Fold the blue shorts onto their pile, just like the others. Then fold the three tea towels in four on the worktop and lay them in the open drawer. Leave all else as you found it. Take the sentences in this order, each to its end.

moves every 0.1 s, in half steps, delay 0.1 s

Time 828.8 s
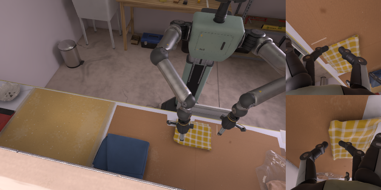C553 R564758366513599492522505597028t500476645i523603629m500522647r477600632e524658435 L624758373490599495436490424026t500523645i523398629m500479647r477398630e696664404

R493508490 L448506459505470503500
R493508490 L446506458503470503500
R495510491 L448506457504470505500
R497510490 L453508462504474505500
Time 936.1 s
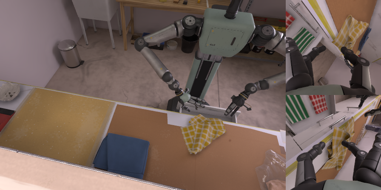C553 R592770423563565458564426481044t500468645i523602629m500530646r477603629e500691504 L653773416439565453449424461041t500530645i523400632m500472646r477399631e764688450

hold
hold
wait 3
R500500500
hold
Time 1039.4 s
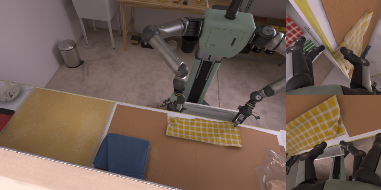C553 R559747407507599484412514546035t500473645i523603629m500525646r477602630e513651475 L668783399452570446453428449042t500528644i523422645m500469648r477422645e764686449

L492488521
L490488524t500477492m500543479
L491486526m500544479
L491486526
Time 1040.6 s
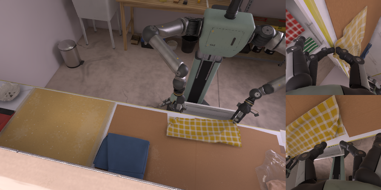C553 R559747407507599484412514546035t500473645i523603629m500525646r477602630e513651475 L666780403452571448452430448000t500513643i523423645m500497641r477422645e765685450

Lt500493498m500505499
Lt500493498
Lm500507498
Lt500493498
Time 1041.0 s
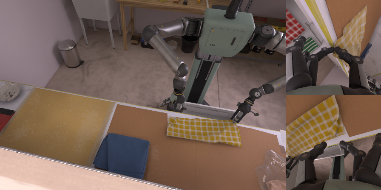C553 R559747407507598484412514546035t500473645i523603629m500525646r477602630e513651475 L666780404452571448452430448000t500512643i523423645m500497642r477423645e765685450

Lt500492497
Lt500494498i500499500m500505499r500499500
Li500497499m500504499r500497499
Lt500493498i500497499m500506498r500496499
Lt500492497m500507497r500498499
Lt500491496m500509496
L501496502t500493497m500506498r500501500
L501490504t500496499i500497498m500501500r500497498
L499482504i500495497m500502500r500494497
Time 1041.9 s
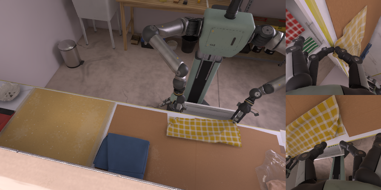C553 R559747407507598484412514546035t500473645i523603629m500525646r477602630e513651475 L666779404452571448452430448000t500512644i523420644m500497643r477420644e765684450

L499474504t500495498i500495497m500504499
L499472502502500499500t500493498i500497499m500506498r500497499
L498474501506498498500t500493497i500499500m500508497r500501500
L498474499510498499500t500492497i500502501m500509496r500503501
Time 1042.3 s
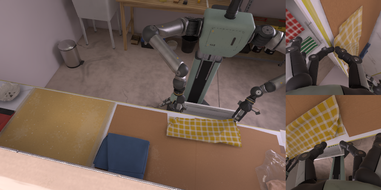C553 R559747407507598484412514546035t500473645i523603629m500525646r477602630e513651475 L666775404452571449452430447000t500511644i523415641m500496644r477414641e767682452

L497474497512498499500t500491496i500504502m500511495r500504502e497480490
L498476494510498497500t500490496i500504502r500504502e494478485
L496478495510498497500i500504502m500511495r500504502
L496480493510498497500i500504502
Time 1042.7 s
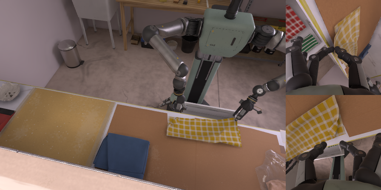C553 R559747407507598484412514546035t500473645i523603629m500525646r477602630e513651475 L666770403454576453452435441000t500511644i523417643m500497644r477418643e767678451

L495482491510498497500r500502501
L495484491508498498500i500502501r500502501
L496488495506498498500i500502501m500512495
L499492496504500499500
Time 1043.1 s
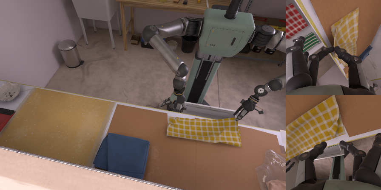C553 R559747407507598484412514546035t500473645i523603629m500525646r477602630e513651475 L665766401456579458452440436000t500510644i523421645m500496644r477421644e765675448

L499496498502500499500m500512494
L501498502t500489495
hold
hold
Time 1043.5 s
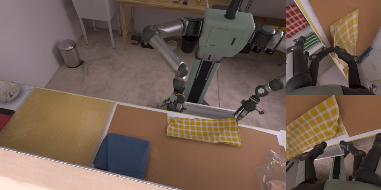C553 R559747407507598484412514546035t500473645i523603629m500525646r477602630e513651475 L665765401457580459452441435000t500511645i523422645m500497644r477422645e764675447

hold
L498496501502500499500
L497490497504498501500
L498486494506498500500
L498482492506498500500
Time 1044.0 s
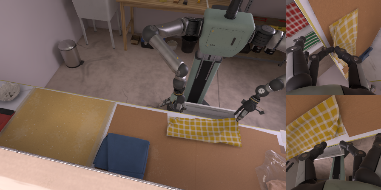C553 R559747407507598484412514546035t500473645i523603629m500525646r477602630e513651475 L665764400457582461452443433000t500511645i523422645m500497644r477422645e764674446

L497476488509496502500
L495474485513494500500
L492472481513494500500
L491468478515494502500
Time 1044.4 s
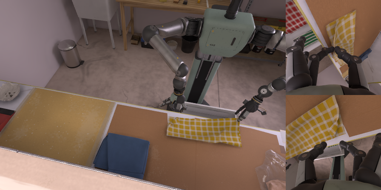C553 R559747407507598484412514546035t500473645i523603629m500525646r477602630e513651475 L664759396458584467456449427000t500511645i523422645m500497644r477422645e761671443

L493468477515494502500
L493468477515494502500
L491470476515494502500
L490468474515494502500
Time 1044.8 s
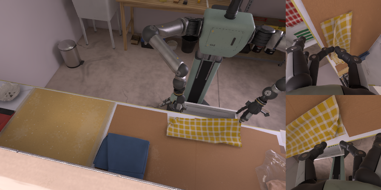C553 R559747407507598484412514546035t500473645i523603629m500525646r477602630e513651475 L662753392458587474459456420000t500511645i523422645m500497644r477422645e759668440

L490470474513494500500
L490470474511494501500e472478477
L490468472509492502500
L489466470505492503500
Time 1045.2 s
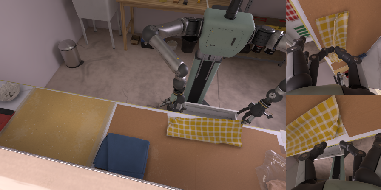C553 R559747407507598484412514546035t500473645i523603629m500525646r477602630e513651475 L660746384458589481465464414000t500511645i523422645m500497644r477422645e753663435

L489468468504492501500
L488468466504492501500
L487470464505490503500
L487474464505492503500
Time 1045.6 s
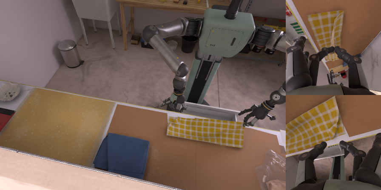C553 R559747407507598484412514546035t500473645i523603629m500525646r477602630e513651476 L658740378458589481470467411000t500511645i523422645m500497644r477422645e750661433

L487474462502492501500
L487478462502492501500
L487480462502494501500
L487482462501496502500
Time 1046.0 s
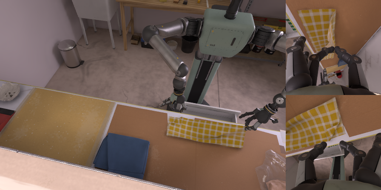C553 R559747407507598484412514546035t500473645i523603629m500525646r477602630e513651475 L655735369458589481476469408000t500510645i523422645m500497644r477422645e745659429

L487484464
L489488468500498500500
L492490471500496500500
L493492477
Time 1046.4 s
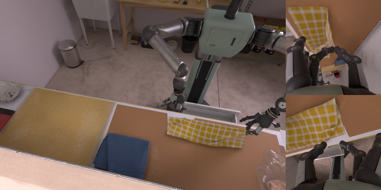C553 R559747407507598484412514546035t500473645i523603629m500525646r477602630e513651476 L652732360458588481478470407000t500510645i523422645m500497644r477422645e738657425

L495496483
L497496488
hold
hold
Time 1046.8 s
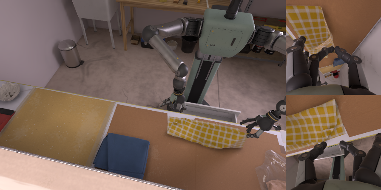C553 R559747407507598484412514546035t500473645i523603629m500525646r477602630e513651476 L651732357458588481479470407000t500510645i523422645m500497644r477422645e735657423

hold
L501498502
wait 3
L501502502
L503508503
L507512502502498499500e493500496
